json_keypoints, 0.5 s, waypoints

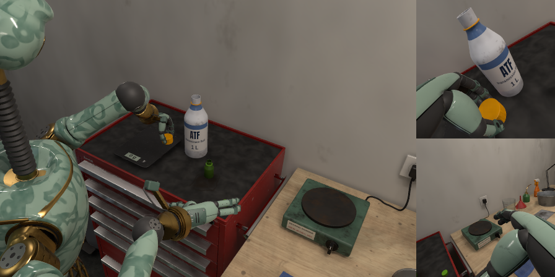R 414 -52 269, 20 81 -55, 98 -20 6, 81, tips 12 -31 89, 18 110 90, 3 110 91. L 380 411 134, 18 -12 -98, -50 -86 1, 31, tips 13 -16 105, 19 -59 105, 3 -59 105. Camera 287 -627 867, 18 79 -58, 98 -21 2
{"right": {"points": [389.4, -149.3, 335.2, 364.5, -41.8, 266.1, 462.8, -62.3, 272.2], "thumb": [12.5, -31.3, 89.2], "index": [18.1, 110.3, 89.8], "middle": [3.2, 110.3, 91.2]}, "left": {"points": [358.7, 424.4, 251.1, 367.0, 388.6, 134.0, 392.7, 432.5, 133.5], "thumb": [13.0, -15.7, 104.5], "index": [18.5, -58.9, 105.3], "middle": [3.4, -59.4, 104.9]}}

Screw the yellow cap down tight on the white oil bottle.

{"right": {"points": [374.4, -74.6, 232.2, 360.2, 53.8, 216.0, 456.6, 25.2, 217.4], "thumb": [12.6, -31.5, 89.0], "middle": [3.3, 110.0, 91.6]}, "left": {"points": [396.0, 473.3, 361.4, 415.5, 448.8, 244.1, 425.0, 483.3, 244.0], "thumb": [14.1, -32.5, 100.6], "index": [17.3, -47.1, 102.4], "middle": [3.4, -52.4, 102.9]}}
